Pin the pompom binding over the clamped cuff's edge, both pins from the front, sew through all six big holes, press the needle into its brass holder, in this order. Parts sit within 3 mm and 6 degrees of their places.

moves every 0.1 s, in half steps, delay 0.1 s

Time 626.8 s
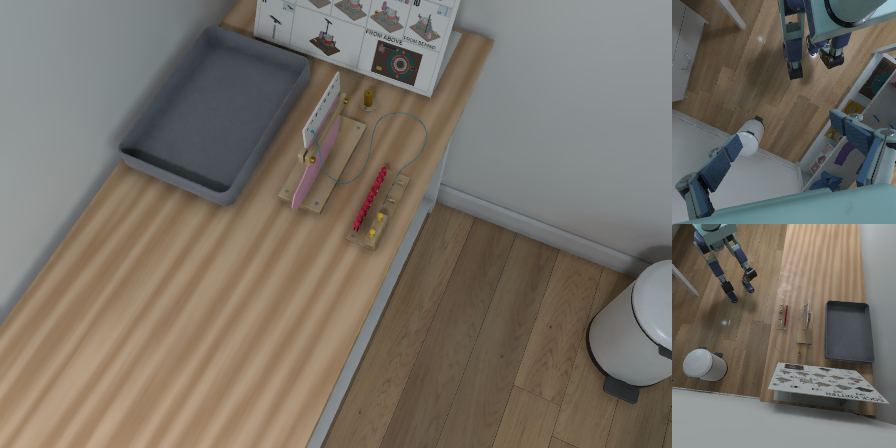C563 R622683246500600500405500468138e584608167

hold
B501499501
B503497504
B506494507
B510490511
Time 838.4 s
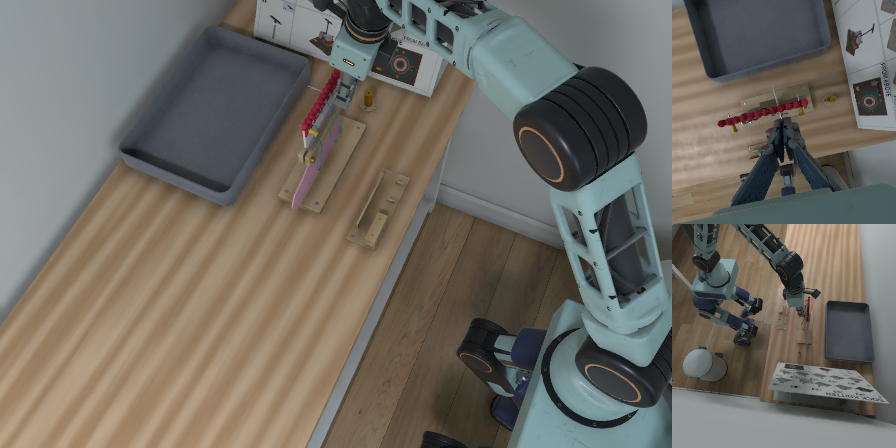C563 R496710415482598508542500591010e554622336

hold
hold
R500496500
R501480499
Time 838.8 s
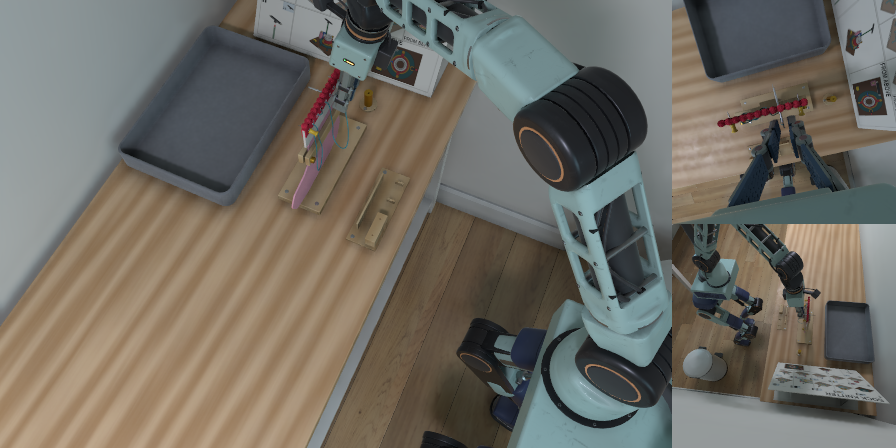C563 R497710415482598508542500591016e554622336

R500460500
R484448507
R467452515500500500503
R445476524500500500503
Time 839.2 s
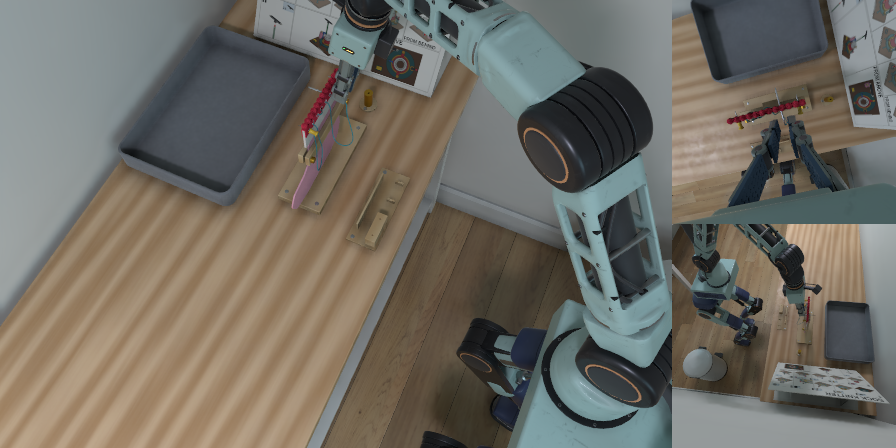C563 R494701416482598508542500591016e553622336

R434502529500500500503
R447530525
R470544515
R489548505e495510513
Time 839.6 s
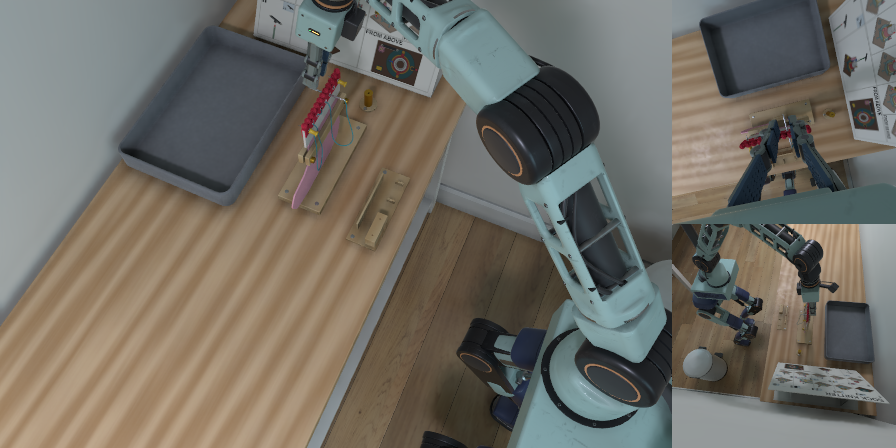C563 R483703421482598508542500591019e545630343

R496544501
R501526501
R500508500500500500500
R501500499
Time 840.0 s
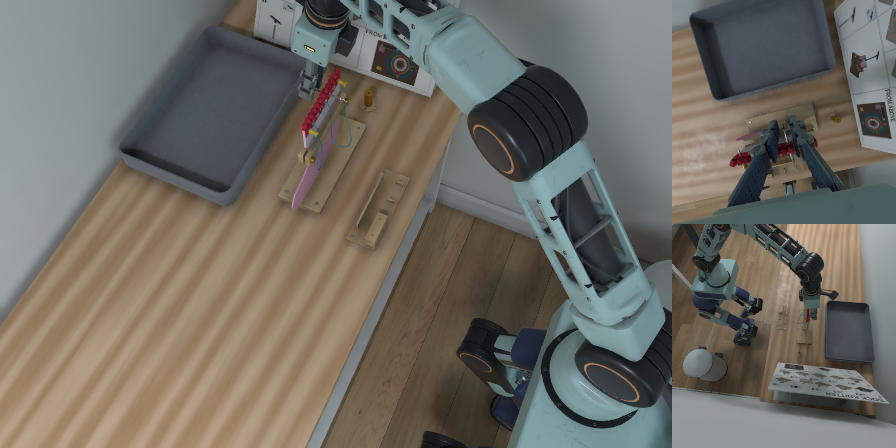C563 R482710421482598508542500591019e545631344

hold
hold
hold
hold
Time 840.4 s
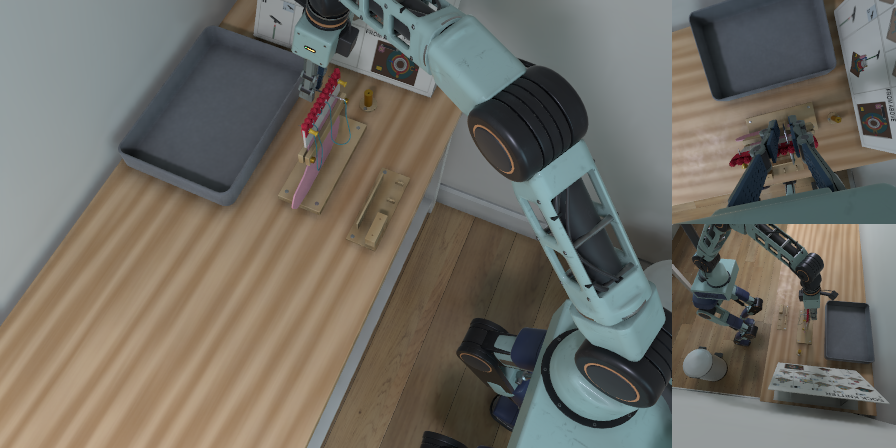C563 R482710421482598508542500591019e545631344

hold
hold
hold
hold
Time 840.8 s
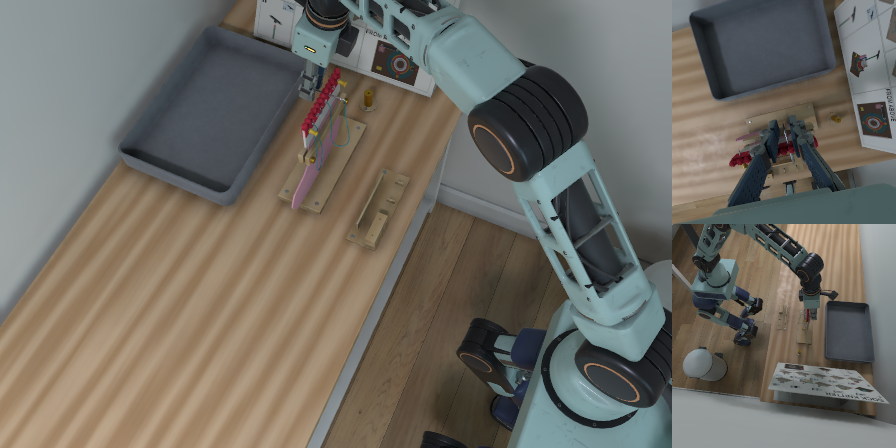C563 R482710421482598508542500591019e545631344

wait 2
R499500499
hold
R500500500500500500481
R500500500
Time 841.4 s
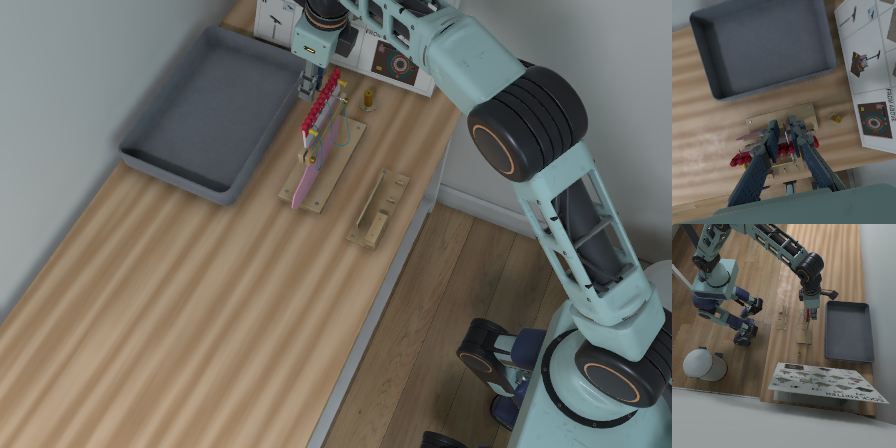C563 R482710421482598508542500591018e545631344

hold
hold
hold
hold
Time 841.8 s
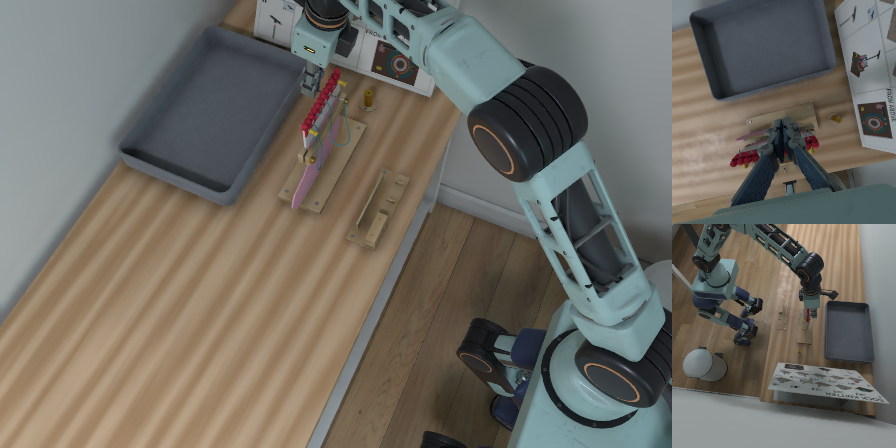C563 R482710421482598508542500591001e545631344

hold
R499498501
R494498503
R484500507
R476500512
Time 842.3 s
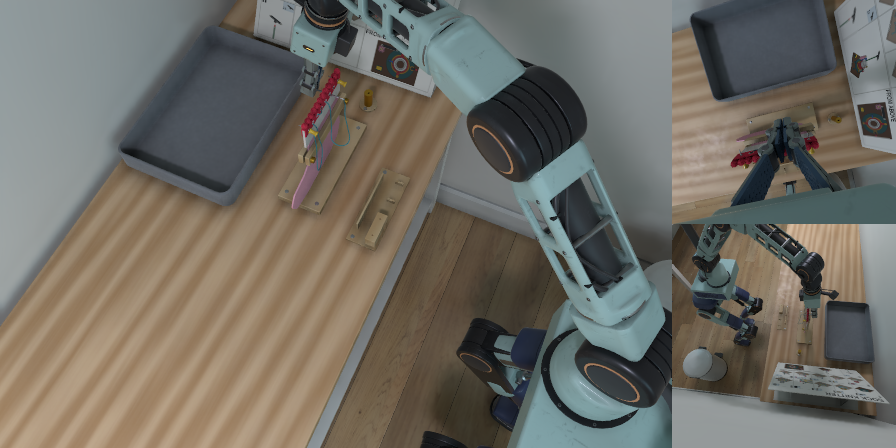C563 R481710421482598508542500591001e544632345

R471500513
R471500513
R467498515501500501500
R461498517501500504500
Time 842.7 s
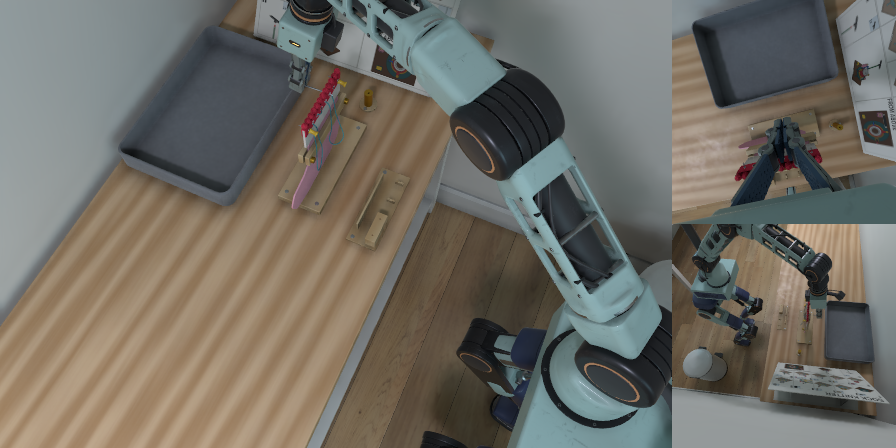C563 R475710424482598508542500591001e540638349

R453496520503500509500
R445494524505500511500
R441492522508500514500
R439492519508500517500
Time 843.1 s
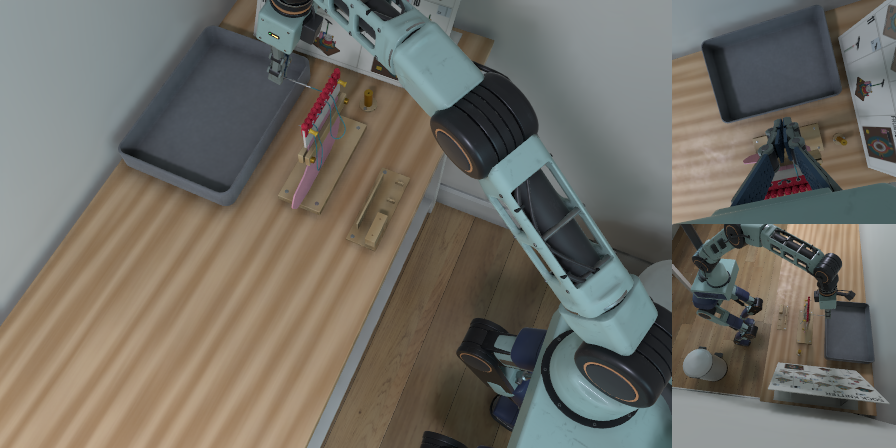C563 R465709429477597510542500591001e536646354

R437490512509500519500
R439490508511500520500
R438490501511500523500
R436490499511500526500
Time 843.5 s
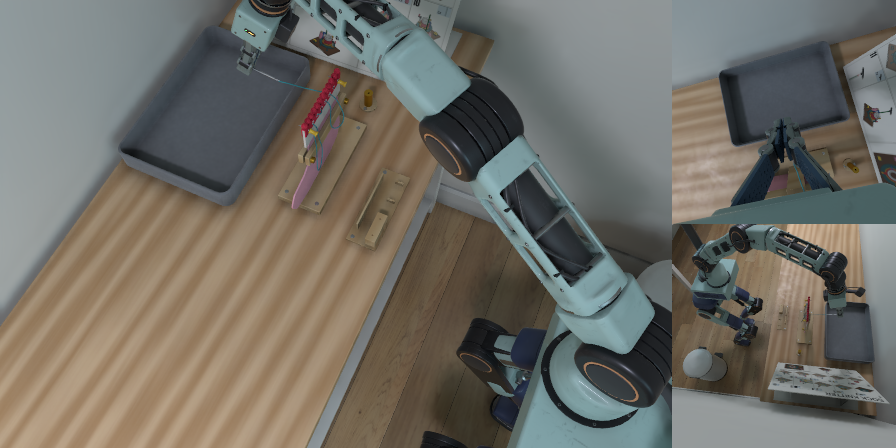C563 R451707431463592517542500591001e535647353

R435488495512500527500
R437486494513500526500
R435486492513500526500
R437488494512500524500
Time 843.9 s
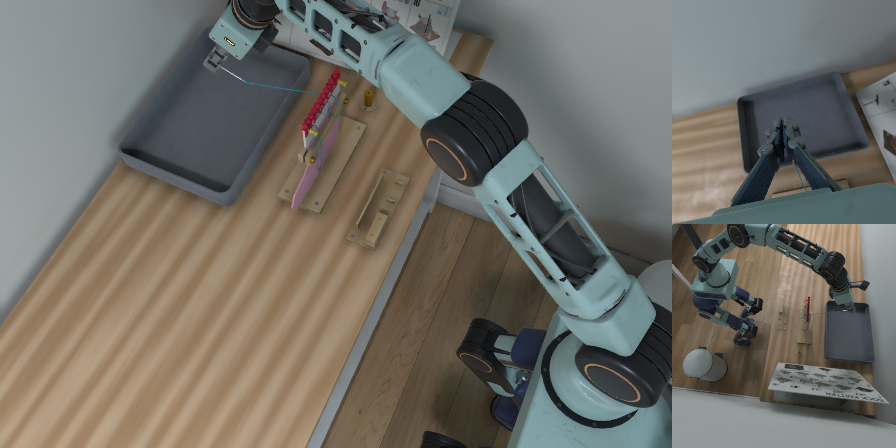C563 R437705430447581524542500591001e535643349

R448492494508500520500
R455496496505500514500
R463498499504500507500
R470500498
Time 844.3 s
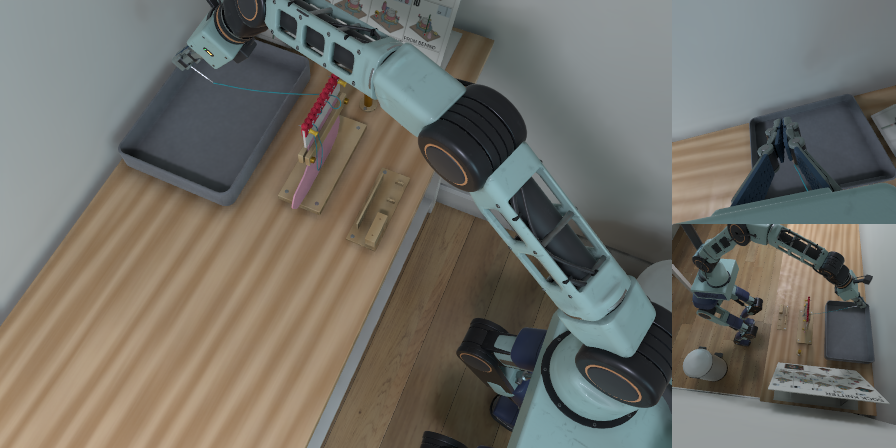C563 R425703429437572529542500591001e533645349

R473500498
R479502501
R506504503499500496500
R537504507495500489500
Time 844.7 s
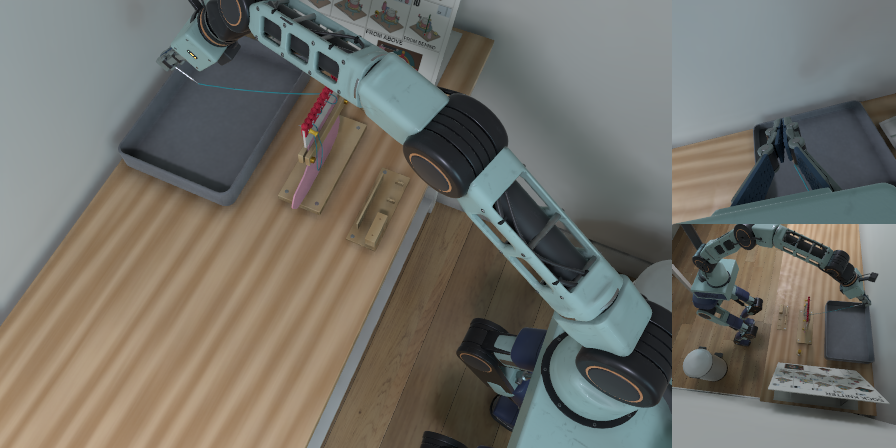C563 R421704429437572529542500591001e530649349

R569504512489500480500
R589512516485500473500
R601514517485500470500
R606514516485500467500
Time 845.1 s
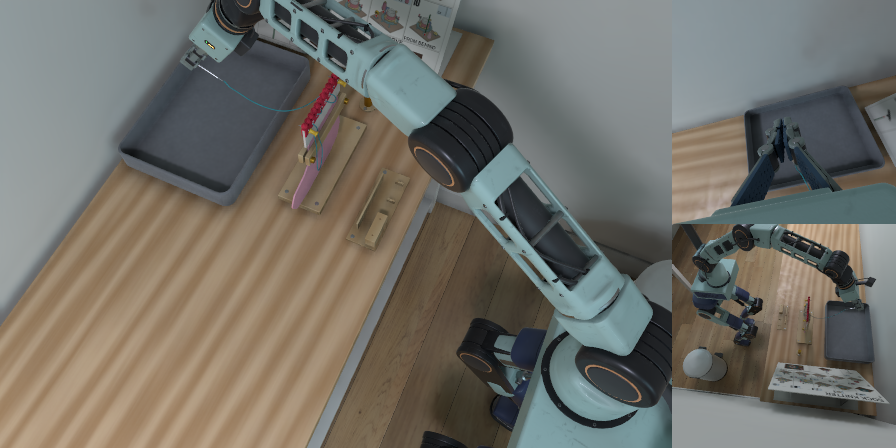C563 R437705432450583523542500591001e533648353

R604514512485500467500
R599516503485500470500
R601514493487500471500
R595512482489500474500
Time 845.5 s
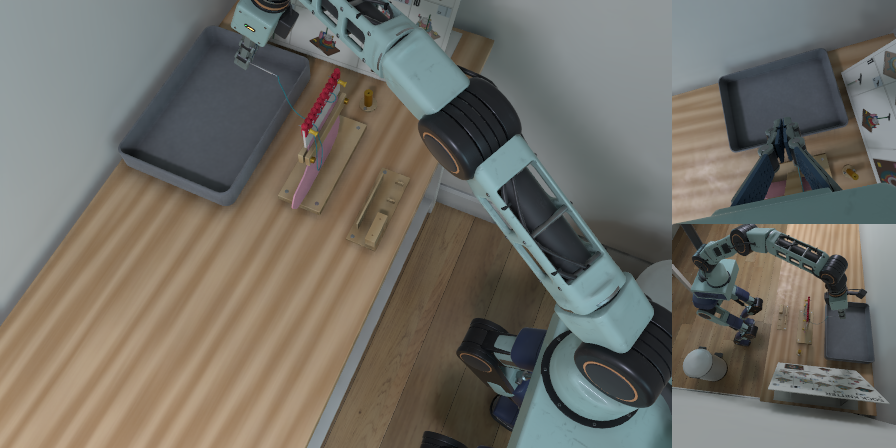C563 R458708434469594514542500591001e536648356

R576510478491500478500
R552506479492500486500
R527506488
hold
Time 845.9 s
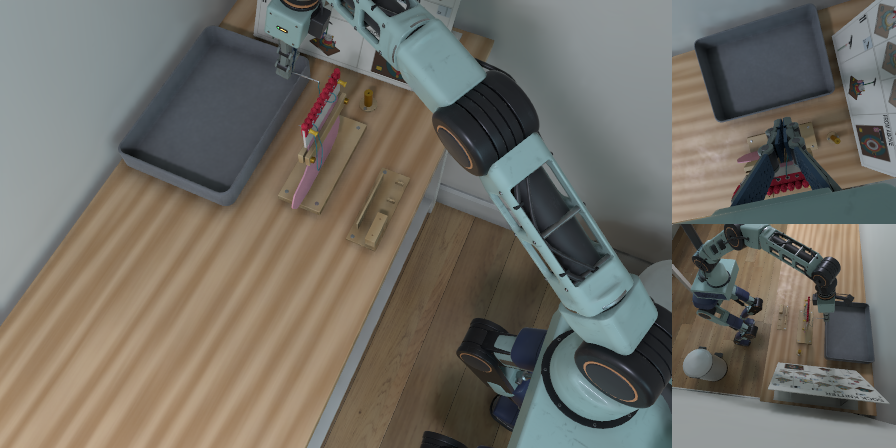C563 R473710430481598508542500591001e539643353

hold
R500500500
hold
hold
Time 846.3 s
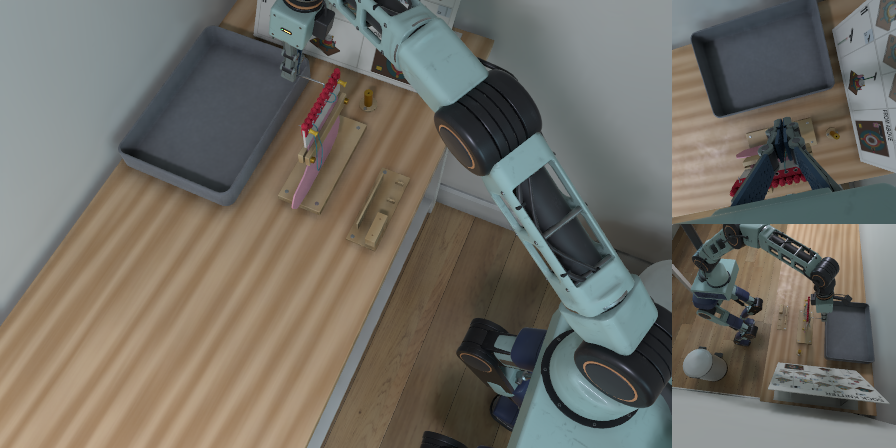C563 R473710430482598508542500591001e539643353

hold
hold
hold
hold
